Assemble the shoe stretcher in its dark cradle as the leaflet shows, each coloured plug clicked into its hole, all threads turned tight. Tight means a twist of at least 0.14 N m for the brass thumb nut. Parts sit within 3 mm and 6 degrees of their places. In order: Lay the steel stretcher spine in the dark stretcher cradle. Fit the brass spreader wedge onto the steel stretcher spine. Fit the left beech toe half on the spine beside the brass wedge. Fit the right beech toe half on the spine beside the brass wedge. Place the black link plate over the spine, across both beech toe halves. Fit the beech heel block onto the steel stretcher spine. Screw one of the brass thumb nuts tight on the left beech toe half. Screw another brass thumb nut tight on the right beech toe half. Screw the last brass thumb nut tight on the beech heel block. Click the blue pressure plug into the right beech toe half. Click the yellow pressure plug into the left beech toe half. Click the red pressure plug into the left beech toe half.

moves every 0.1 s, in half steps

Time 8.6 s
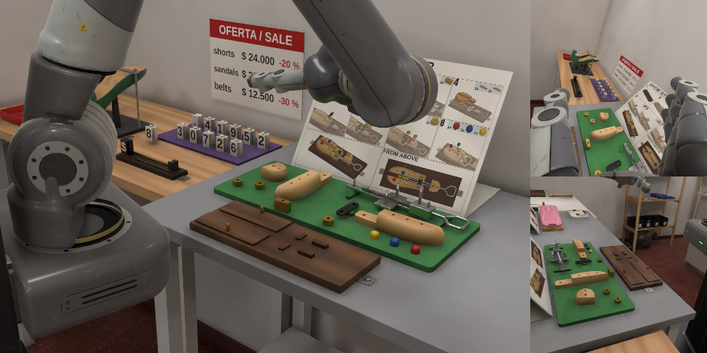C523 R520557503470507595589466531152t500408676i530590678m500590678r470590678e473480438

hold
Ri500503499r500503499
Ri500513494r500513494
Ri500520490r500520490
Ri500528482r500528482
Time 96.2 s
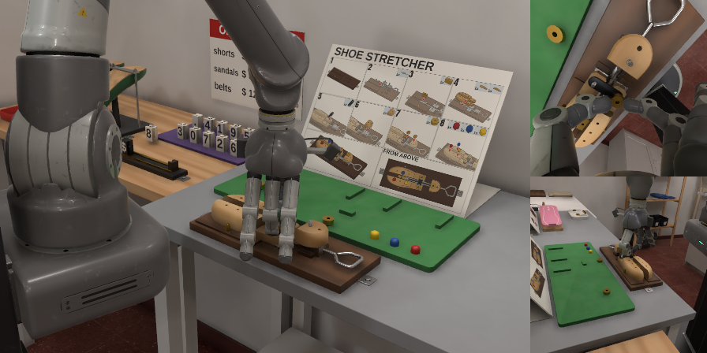C523 R507626490500600500476500403015t500478657i530618663m500516659r470618663e448480467

R498502499500602500500i500494505e475510536
R500502500500602500500r500495504
R499502502500604500500i500499500r500493505
R499502502498602499500r500494504
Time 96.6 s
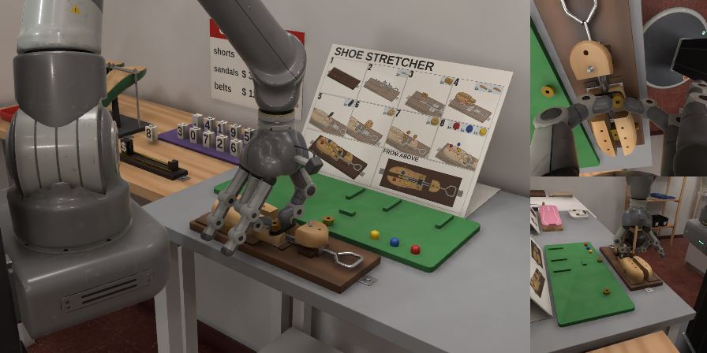C523 R506626490500600500414500450015t500479657i530613667m500517659r470612667e442483475

R499502502498594499500i500501499r500498501
R499502502500556500500t500501500m500499500r500503498
R502502501500510500500t500499500i500503498m500501500r500505497e493508515
R501502498500458500500t500498500m500502500e512494489
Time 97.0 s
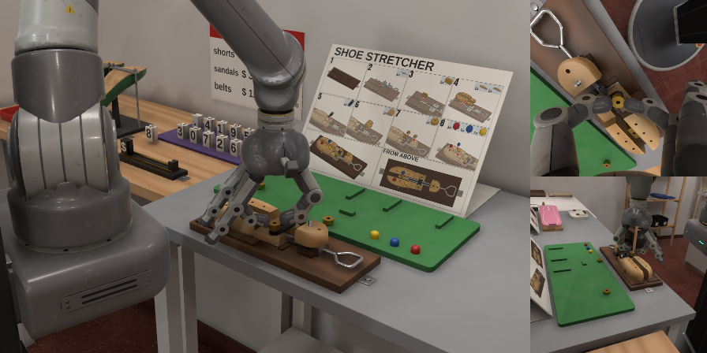C523 R506626490500600500403500476016t500479657i530611668m500518659r470615665e437487482

R501502498500418500500
R502500497500400500500
R501500498500396500500i500502498m500501500r500501499
R500500500500396500500i500506496m500501500r500504497
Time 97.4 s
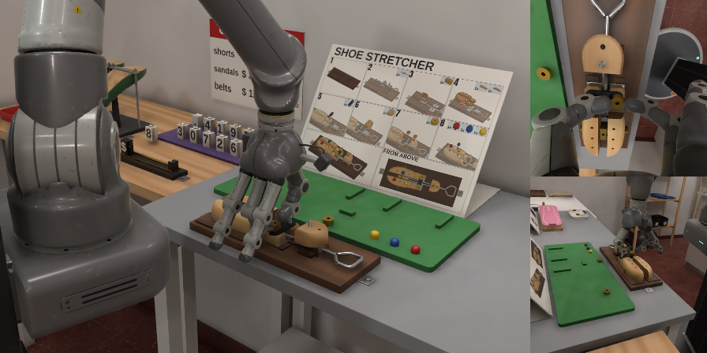C523 R506626490500600500446500416019t500477657i530613667m500519659r470615665e444482473

R502500501500396500500i500507495r500505496
R503500499502398501500i500506495
R503500499500398500500i500506495r500503498
R500500500500398500500
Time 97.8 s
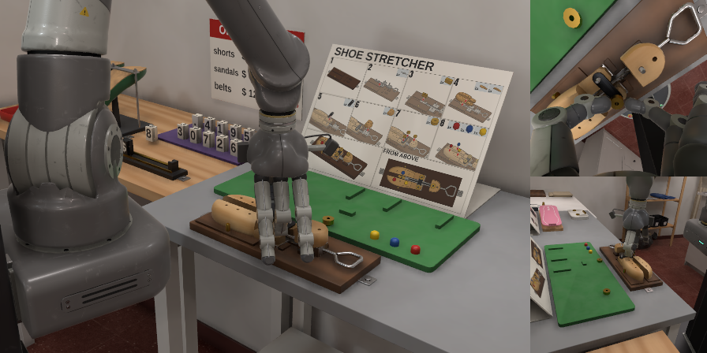C523 R507626490500600500523500403019t500477657i530619662m500519659r470620661e449480466

R500500500499406502500i500506494m500497501r500505496
R501500498499444502500m500496501
R500500500500490500500
R498500499500542500500t500502500i500501499m500499499r500501499
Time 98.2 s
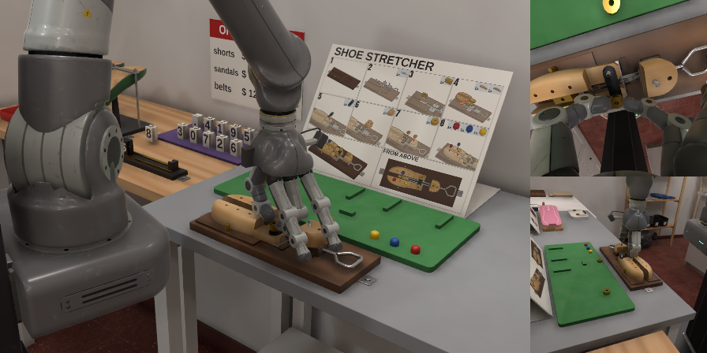C523 R507626490500600500549500413016t500477657i530624657m500516660r470624657e451479464

R498500499500582500500t500504499i500498502m500498497r500497503
R500500500500600500500i500497503r500494505
R498500499500604500500t500504499i500495505m500497499r500493506
R498500499500604500500i500494505r500494505
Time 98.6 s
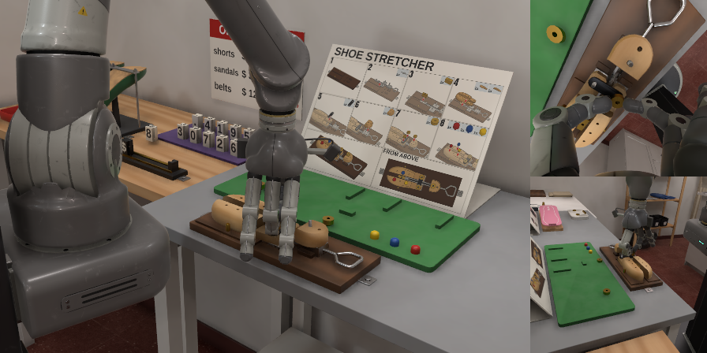C523 R507626490499600500476500403015t500478657i530621660m500516659r470619662e448480467

R498502499500604500500i500492506r500494505
R497502501498602499500i500492506m500496499r500496503e467516541
R499502502498602499500i500492505r500498501
R499502502500602500500i500493504
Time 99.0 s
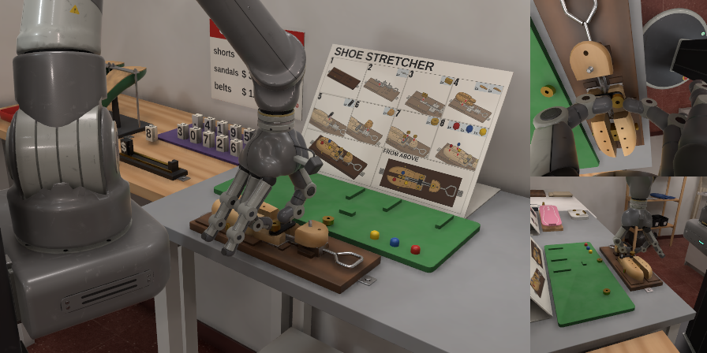C523 R506626490500600500414500449015t500479657i530611667m500516659r470611668e442483475

R501502503500596500500i500497502m500497499
R501502503500558500500t500501500i500502499m500499500r500504497
R502502501500508500500t500499500i500505497m500501500e489510517
R501502498500456500500t500497500m500502500r500505497e509494489
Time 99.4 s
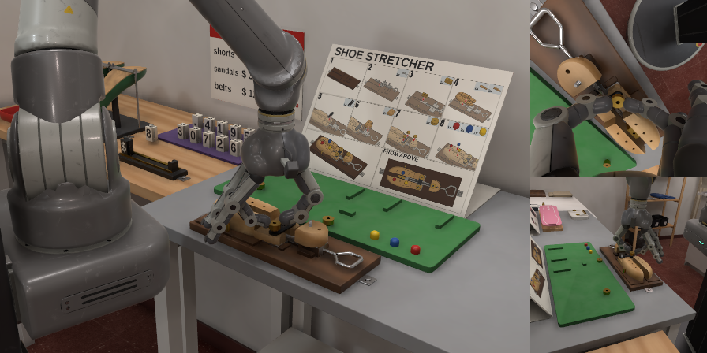C523 R506626490500600500403500476015t500479657i530612667m500517660r470610669e437487482

R501502498500416500500
R501500498500400500500
R501500498500396500500t500500501i500505497m500502500r500505496
R500500500500396500500t500501500i500506496r500506495
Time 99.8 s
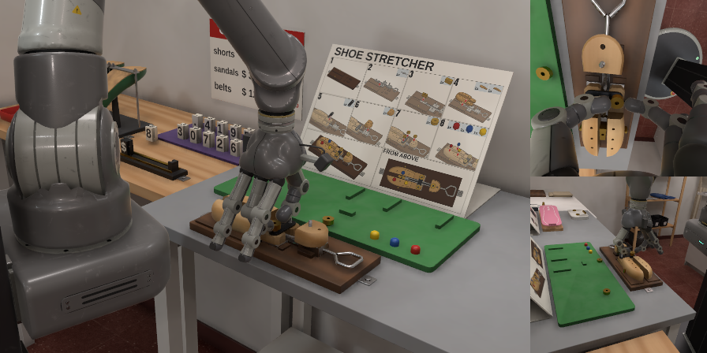C523 R506626490500600500446500416019t500476658i530616664m500519660r470615665e443483474

R502500501500398500500t500501500i500505496r500506495
R503500499500398500500
R501500498500398500500
R500500500502398501500i500501499
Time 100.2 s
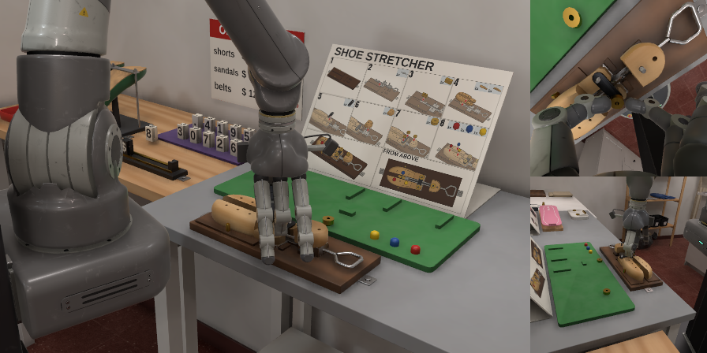C523 R507626490500600500522500403020t500477658i530619661m500520660r470620661e449480467

R500500500501404503500
R502498501500442500500
R500500500500482500500
hold
